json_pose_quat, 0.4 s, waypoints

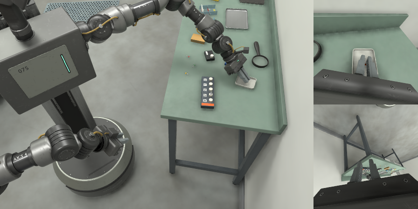R 459 123 950, -17 62 -76, -98 -18 8, 20. L 470 789 846, 73 23 -64, 30 -95 0, 8. Camera 938 11 1811, -50 29 -81, 55 83 -5
{"right": {"position": [0.459, 0.123, 0.950], "rotation": [0.191, -0.712, 0.613, 0.285], "gripper": 0.020}, "left": {"position": [0.470, 0.789, 0.846], "rotation": [0.064, -0.895, -0.140, -0.418], "gripper": 0.008}}

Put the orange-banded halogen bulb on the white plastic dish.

{"right": {"position": [0.460, 0.122, 0.949], "rotation": [0.190, -0.712, 0.615, 0.280]}, "left": {"position": [0.471, 0.790, 0.841], "rotation": [0.065, -0.895, -0.140, -0.419], "gripper": 0.020}}
